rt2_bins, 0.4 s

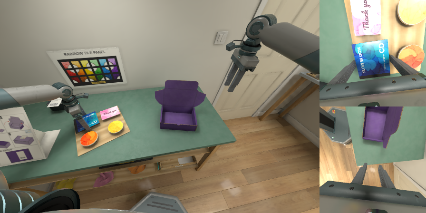R 673 -273 302, -1 0 -100, 100 7 -1, 44. L 515 572 38, 0 0 -100, -74 -67 0, 128. Base. Head 9 46. Camera 135 14 657, 69 10 -72, 15 -99 0

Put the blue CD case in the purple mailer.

0 128 128 128 128 128 128 168 130 130 128 128 128 128 21 128 128 128 128 128
